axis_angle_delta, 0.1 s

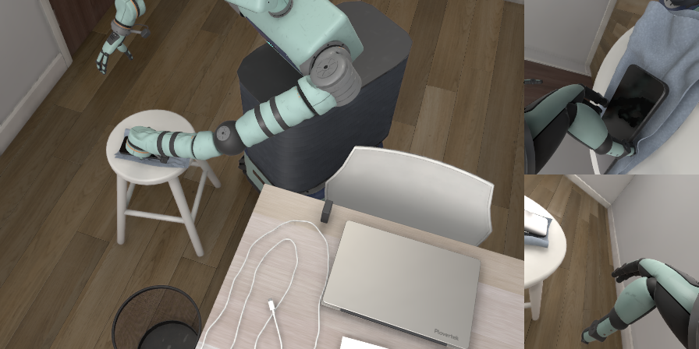R 500 -432 588, -1 0 -100, 100 0 -1, 81, tips 12 -10 103, 18 89 104, 3 90 105. L 563 -178 463, 23 -25 -94, 72 69 0, 43, tips 12 -3 105, 14 -78 107, 5 -38 52. Camera 868 867 1846, -33 -45 -83, -81 59 0

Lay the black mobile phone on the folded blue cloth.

right position: 0.0 0.0 0.0; rotation: -1.00 0.08 0.05 0.1; thumb: 0.0 0.0 0.0; index: 0.0 0.0 0.0; middle: 0.0 0.0 -0.1
left position: 0.0 0.0 0.0; rotation: 0.69 -0.69 0.19 0.1; gripper: 4.4; thumb: 0.1 0.7 0.0; index: -0.1 -0.6 -0.1; middle: 0.0 0.0 0.7
